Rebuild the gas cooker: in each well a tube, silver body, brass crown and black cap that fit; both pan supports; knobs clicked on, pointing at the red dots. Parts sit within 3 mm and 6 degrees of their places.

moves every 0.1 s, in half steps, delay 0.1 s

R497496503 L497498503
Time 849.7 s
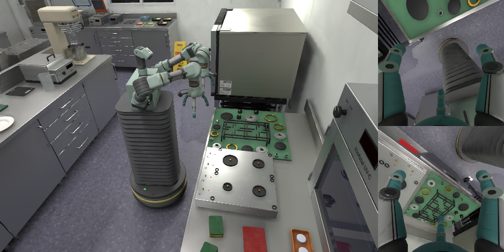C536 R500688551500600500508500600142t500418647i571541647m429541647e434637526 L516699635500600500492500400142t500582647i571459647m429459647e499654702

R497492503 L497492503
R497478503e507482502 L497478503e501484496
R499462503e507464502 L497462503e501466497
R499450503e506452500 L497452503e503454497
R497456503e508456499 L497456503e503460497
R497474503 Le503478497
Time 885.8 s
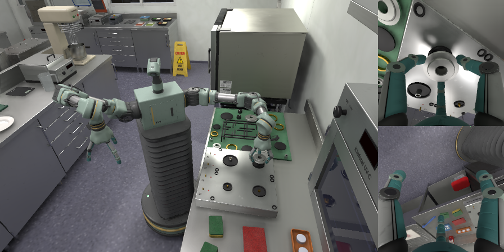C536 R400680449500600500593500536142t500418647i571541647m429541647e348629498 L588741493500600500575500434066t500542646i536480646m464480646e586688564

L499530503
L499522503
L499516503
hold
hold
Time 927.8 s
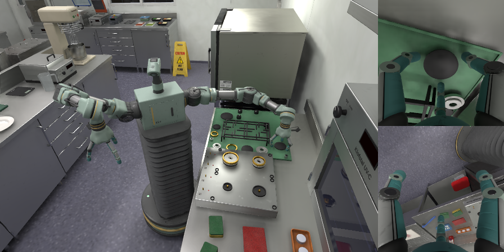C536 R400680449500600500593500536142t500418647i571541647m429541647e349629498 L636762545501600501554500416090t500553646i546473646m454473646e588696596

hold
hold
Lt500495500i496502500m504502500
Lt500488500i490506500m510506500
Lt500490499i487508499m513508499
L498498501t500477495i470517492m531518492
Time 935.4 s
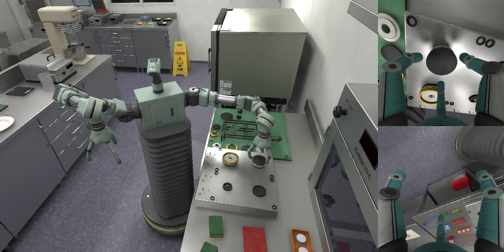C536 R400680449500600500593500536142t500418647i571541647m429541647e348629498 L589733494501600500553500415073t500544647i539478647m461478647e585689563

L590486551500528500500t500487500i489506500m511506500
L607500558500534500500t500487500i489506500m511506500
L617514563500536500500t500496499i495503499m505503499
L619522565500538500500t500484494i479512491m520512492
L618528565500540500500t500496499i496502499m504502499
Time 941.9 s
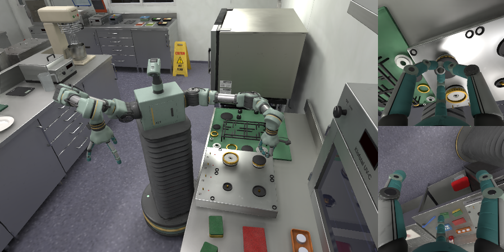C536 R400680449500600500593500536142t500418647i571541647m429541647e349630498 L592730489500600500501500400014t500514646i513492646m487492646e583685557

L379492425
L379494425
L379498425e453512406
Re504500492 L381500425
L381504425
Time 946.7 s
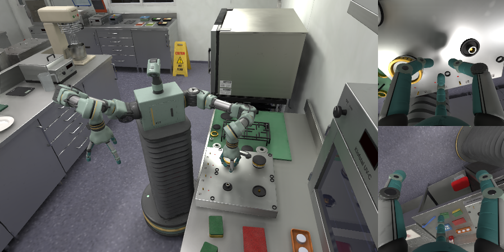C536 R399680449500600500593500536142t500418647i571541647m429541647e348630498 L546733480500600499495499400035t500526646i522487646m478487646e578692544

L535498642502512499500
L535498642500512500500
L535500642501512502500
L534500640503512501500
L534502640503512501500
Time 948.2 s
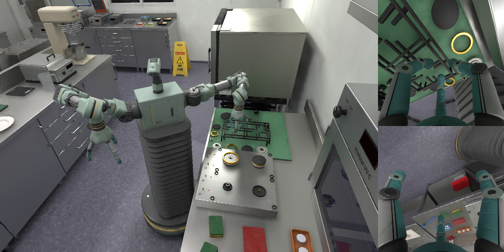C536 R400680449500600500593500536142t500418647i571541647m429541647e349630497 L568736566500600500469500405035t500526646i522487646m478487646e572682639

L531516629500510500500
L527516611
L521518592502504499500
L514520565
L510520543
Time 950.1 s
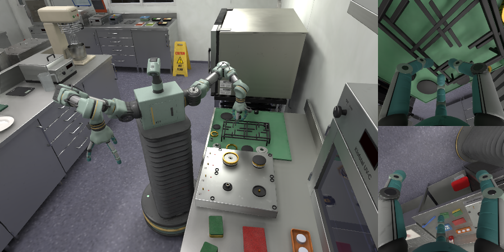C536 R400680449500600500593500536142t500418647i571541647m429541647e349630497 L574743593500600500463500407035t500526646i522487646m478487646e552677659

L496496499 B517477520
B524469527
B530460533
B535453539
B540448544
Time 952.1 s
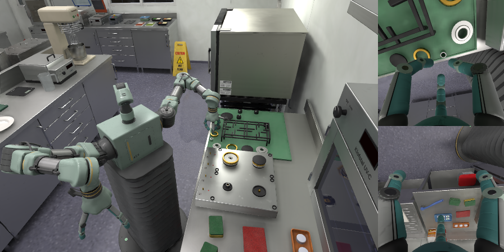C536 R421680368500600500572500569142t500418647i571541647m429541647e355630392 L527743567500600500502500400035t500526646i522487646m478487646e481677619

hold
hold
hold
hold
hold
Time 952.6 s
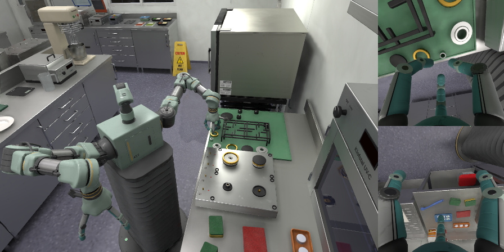C536 R421680366500600500572500569142t500418647i571541647m429541647e355630392 L527743566500600500502500400035t500526646i522487646m478487646e481677619

hold
hold
hold
hold
hold
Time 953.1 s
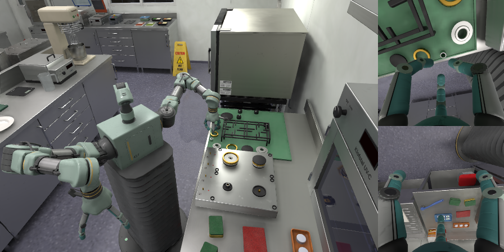C536 R421680367500600500572500569142t500418647i571541647m429541647e355630392 L527743566500600500502500400035t500526646i522487646m478487646e481677619

hold
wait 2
L496508499
L492520496
L492534494
L492542494500502500500
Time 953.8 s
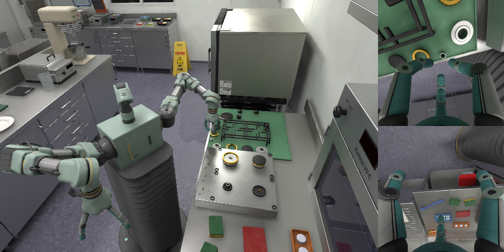C536 R421680367500600500572500569142t500418647i571541647m429541647e355630392 L526745566500600500502500400035t500526646i522487646m478487646e482677619

L492548496
L495550497499502498500
L496550499e505522503
L498544501
L496538501
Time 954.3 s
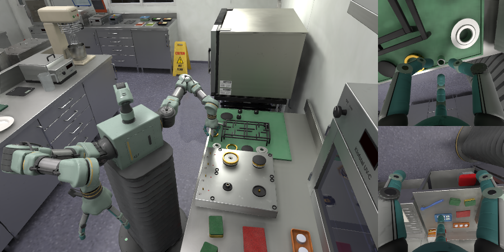C536 R421680367500600500572500569142t500418647i571541647m429541647e355630392 L526756565500600500501500400035t500526646i522487646m478487646e483681619

L498530501
L498524501
L498516501
L498510501
hold
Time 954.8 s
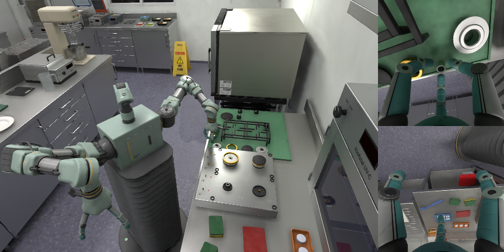C536 R421680367500600500572500569142t500418647i571541647m429541647e355630392 L526761565500600500501500400035t500526646i522487646m478487646e485683619

hold
hold
Lt500497501i498502501m503501501
Lt500490501i491505501m509505501
Lt500497499i497502499m504502499
Lt500497500i498501500m503502500
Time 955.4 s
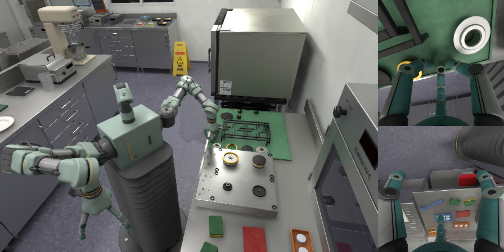C536 R421680367500600500572500569142t500418647i571541647m429541647e355630392 L526762565500600500501500400023t500520646i517490646m483490646e485683619

Lt500498499i498501499m502501499
Lt500492498i492505497m508505497
Lt500497500i498501500m503502500
Lt500500501m501500500
Lt500496498i495503498m506503497
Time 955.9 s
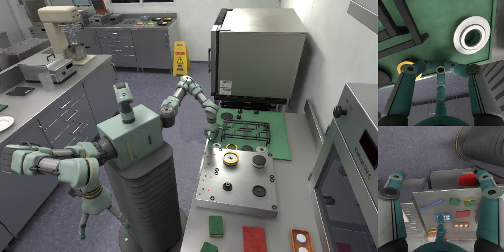C536 R421680367500600500572500569142t500418647i571541647m429541647e355630392 L526762565500600500501500400018t500517647i515491646m486492646e485683619

Lt500490495i488507493m512507493
L498494501t500492496i490506495m510506495
L498478501
L498458501
L501436491m509506495e496486501
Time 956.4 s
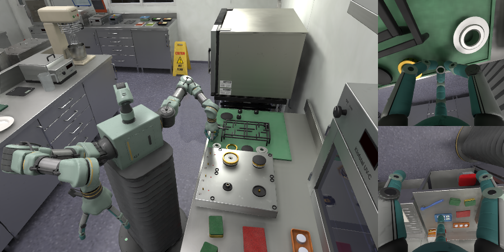C536 R421680367500600500572500569142t500418647i571541647m429541647e355630392 L526759565500600500501500400015t500516646i514492645m488492645e484682619

L508420479i490505495e515484493
L518412452e547490483
L531414425t500492496i489505494m510507494e584496469
L540426403t500491496i487506493m512508493
L546440389t500490495i487507492m513508492
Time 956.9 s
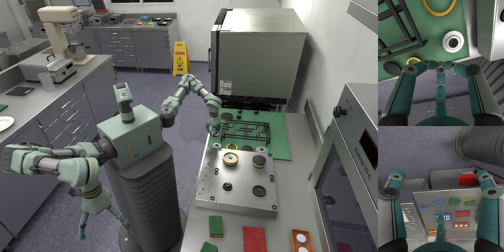C536 R421680367500600500572500569142t500418647i571541647m429541647e355630392 L531743555501600500501500400014t500515645i514492645m487493645e494680615

L550454381i487507493
L551462377
L551470377
L550474375
L550478375
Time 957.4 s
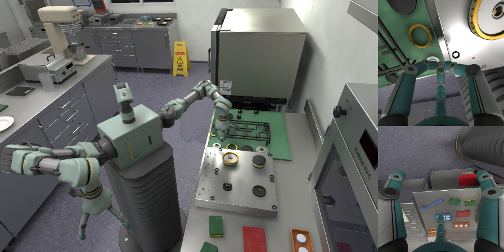C536 R421680367500600500572500569142t500418647i571541647m429541647e355630392 L542735530500600500501500400014t500515645i514492645m488493645e522685597

L552480374
L552482374e593536369
L552484374e581524365
L552486374e569510367
L552488374e556506368
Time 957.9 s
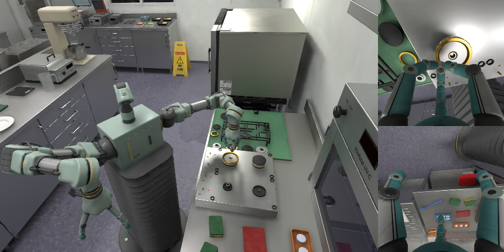C536 R421680367500600500572500569142t500418647i571541647m429541647e355630392 L553732504500600500501500400014t500515645i514492645m488493645e541691570

L552488374e548502367
L552488374
L552492374
L552496374
L552498374e514482367
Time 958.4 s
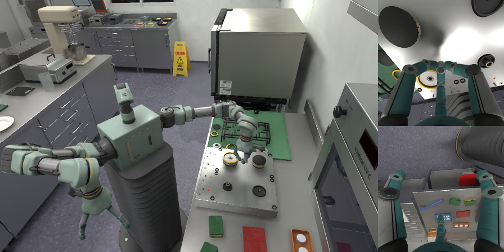C536 R421680367500600500572500569142t500418647i571541647m429541647e355630392 L566731475499600501501501400014t500515645i514492645m488493645e549691543

L553502376
L552506380
L548512388
L539520406
L531526427
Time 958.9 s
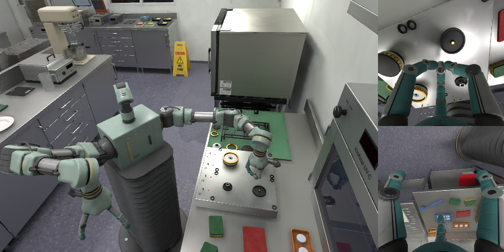C536 R421680366500600500572500569142t500418647i571541647m429541647e355629392 L576733451500600501501501400014t500515645i514492645m488493645e548687517

L521530453
L511530475
L503520491
hold
hold
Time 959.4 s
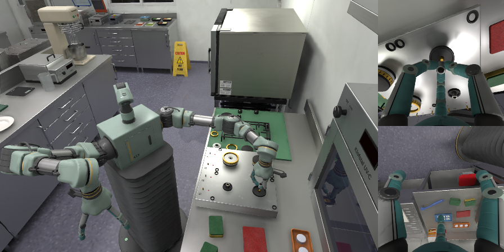C536 R421680367500600500572500569142t500418647i571541647m429541647e354629392 L578738446500600500501500400014t500515645i514492645m488493645e547690509

hold
L498508501
L497518499
L497528499
L497528499
L498528501
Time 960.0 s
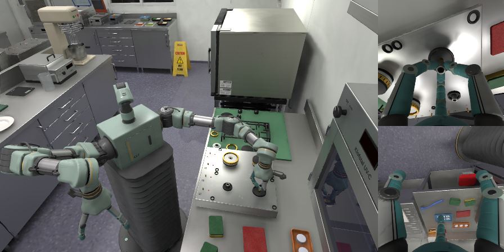C536 R421680366500600500572500569142t500418647i571541647m429541647e355629392 L578742446500600500501500400014t500515645i514492645m488493645e547692509

L499522503
L499518503
L499514503
hold
hold
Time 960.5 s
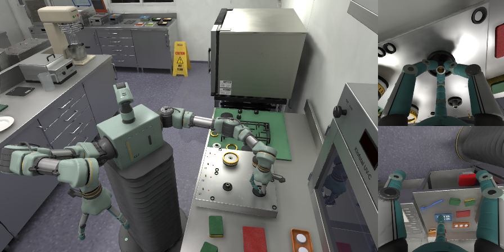C536 R421680367500600500572500569142t500418647i571541647m429541647e355629392 L578746446500600500501500400014t500515645i514492645m488493645e546695509

hold
Lt500495498i493503497m506504497
L499498503t500500501i499500500m501500500
L499496503t500502500i501499500m499499500
L499490503t500503500i502499500m498499500
L499476503t500504499i503498499m497499499
L500458506t500508500i508496500m492496500
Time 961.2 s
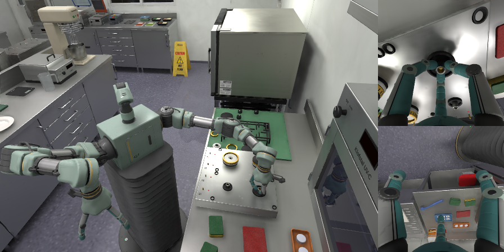C536 R421680366500600500572500569142t500418647i571541647m429541647e355629392 L578745445500600500501500400020t500518646i516491645m485491645e546694509

L503440522498496501500t500516501i515491501m484491501
L510432543500490500500t500523501i521488502m479488502
L518436576500474500500t500525501i522488501m478487501
L526450601500460500500m484491500e512486578
L533466622500444500500i509495500e512492595
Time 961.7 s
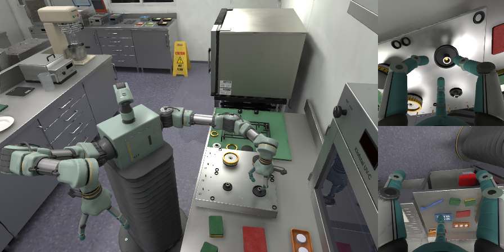C536 R421680366500600500572500569142t500418647i571541647m429541647e354629392 L580735453500600500509500400071t500545647i538478647m463478647e548687517

L535476629500438500500e508494598
L536482633500434500500
L535486634500434500500
L535492634500432500500
L535496634500432500500
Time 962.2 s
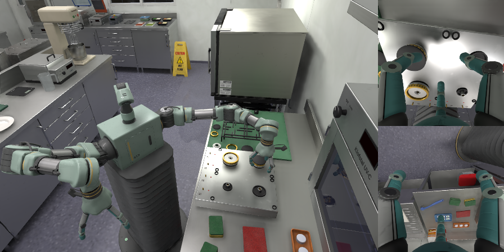C536 R421680367500600500572500569142t500418647i571541647m429541647e355630392 L588730479501600500551499414084t500550647i543475647m457475646e549687539

L535500634500432500500
L534502632500432500500
L534506632500434500500
L534512632500434500500
L533520630500434500500
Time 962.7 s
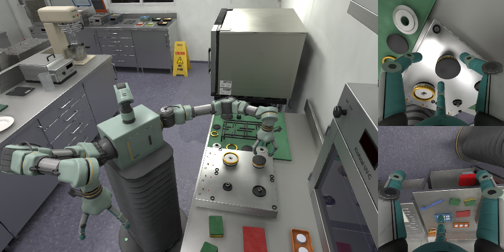C536 R421680367500600500572500569142t500418647i571541647m429541647e355630392 L595731506500600500585499448084t500550647i543475647m457475646e546688557

L534530626500434500500
L530544614500438500500
L525558599502446499500
L517564572502460499500
L509564548502476499500
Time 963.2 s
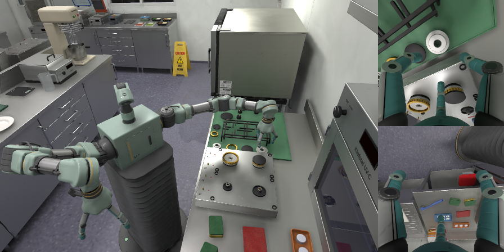C536 R421680367500600500572500569142t500418647i571541647m429541647e355630392 L602740530500600500599500489084t500550647i543475647m457475646e542692568

L504554524500488500500
L499542511
hold
L496508501
hold
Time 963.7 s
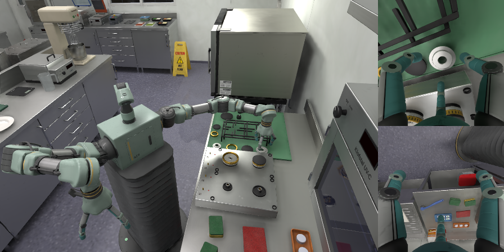C536 R421680367500600500572500569142t500418647i571541647m429541647e355630392 L603750535500600500600500497084t500550647i544475647m457475646e541695569

hold
L496510501
L496524499
L496538499
L496542499
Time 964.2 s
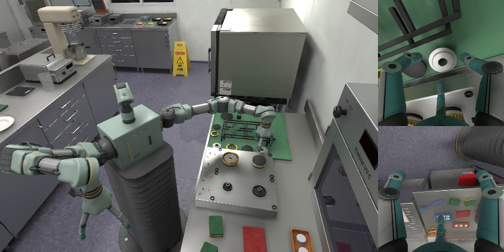C536 R421680367500600500572500569142t500418647i571541647m429541647e355630392 L603754535500600500600500497084t500550647i544475647m457475646e541696569

L496540499
L496534501
L496526501
L498518501
L497510499
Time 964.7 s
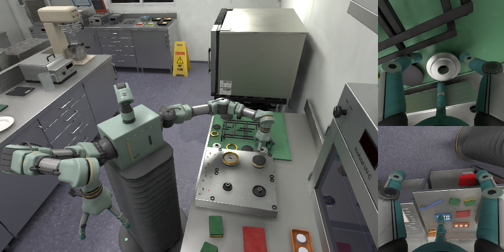C536 R421680367500600500572500569142t500418647i571541647m429541647e355630392 L603761535500600500600500497084t500550647i543475647m457475646e541699569

hold
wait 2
Lt500496500i496502500m504502500
Lt500493500i494503500m506503500
Lt500490498i487508498m513508498
Lt500476494i470517491m530517491
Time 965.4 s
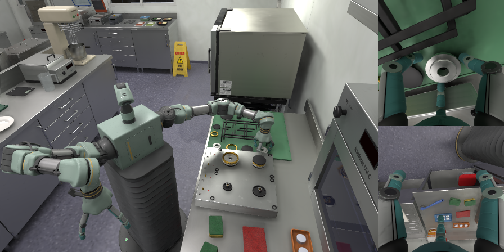C536 R421680367500600500572500569142t500418647i571541647m429541647e355630392 L603762535500600500600500497076t500546647i540477647m460477646e541699569

Lt500464486i458524478m543525478
L496496501t500462485i459523476m544527475
L496492501t500464486i462522478m542526476
L496476501t500467488i465521481m539526479
L496456499t500469490i467520484m537525482
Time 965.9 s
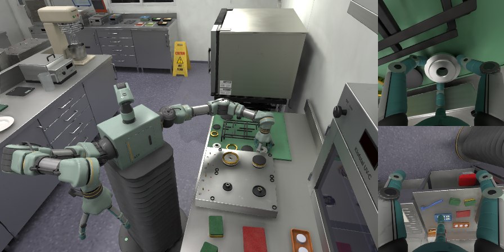C536 R421680367500600500572500569142t500418647i571541647m429541647e355630392 L603761535500600500600500497065t500542645i532481645m464478646e541699569

L497428497t500471491i468519485m535524483
L494406489t500472491i469518486m534524484
L490386476i470518486m533523484
L483380455t500472492m533523485
L475388428
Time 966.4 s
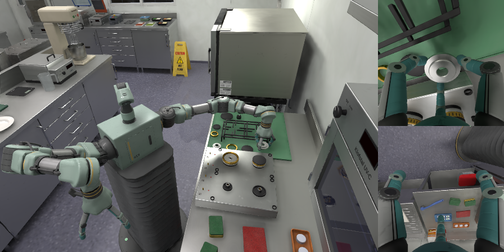C536 R421680367500600500572500569142t500418647i571541647m429541647e355630392 L602744532500600500600500497065t500542646i532481645m464478646e542693568

L469404405
L465426385
Re508500498 L462446374i471517487m533523485e523472428
L460464368e523476421
L457478365e521484415
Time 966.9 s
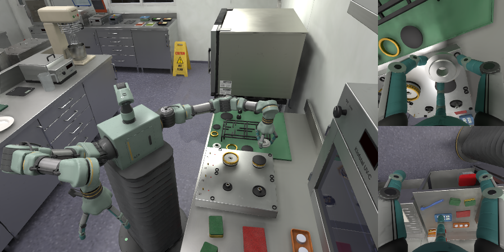C536 R421680367500600500572500569142t500418647i571541647m429541647e355630392 L596729509500600500600500497065t500543646i532481645m464478646e546687557

L457486365e521492407
L457494365e516496405
L457498365e512490401
L458502364
L458504364m532524485
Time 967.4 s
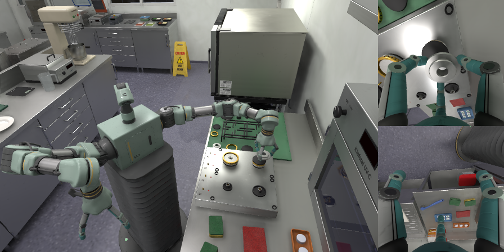C536 R421680367500600500572500569142t500418647i571541647m429541647e355630392 L588728481500600500600500497065t500543646i532481645m464478646e549685538

L458508364
L458514371
L461516378
L466520395
L472522414
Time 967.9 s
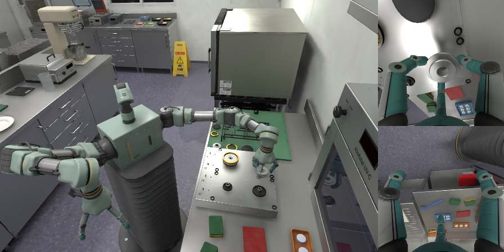C536 R421680366500600500572500569142t500418647i571541647m429541647e355630392 L581731457500600501600500497065t500543646i532481645m463479646e548686516

L481524441i473518487
L486522464
L493514485
hold
hold
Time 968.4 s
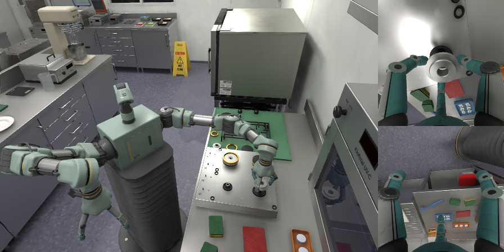C536 R421680366500600500572500569142t500418647i571541647m429541647e355630392 L578736446500600500600500497065t500543646i532482645m463479646e547689509

hold
hold
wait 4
L496508506
L494522506
L494534506
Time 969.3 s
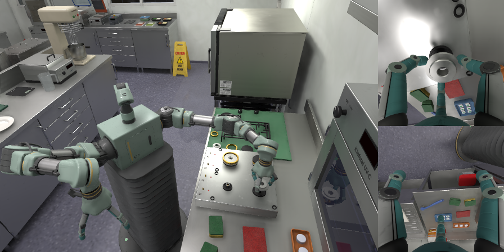C536 R421680366500600500572500569142t500418647i571541647m429541647e355630392 L578737446500600500600500497065t500543646i532482645m463479646e547690509

L495538504
L497536503
L497532503
L499524503
L499516503
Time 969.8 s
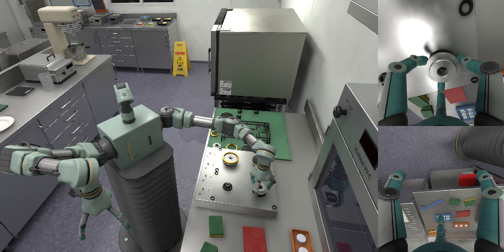C536 R421680366500600500572500569142t500418647i571541647m429541647e355630392 L577746446500600500600500497065t500543646i532482645m463479646e547695510

hold
Lt500471491i474518488m532524485
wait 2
Lt500477494i480514492m526518490
Lt500492499i493505498m509507498
L497496503t500501500i501500500m499500500
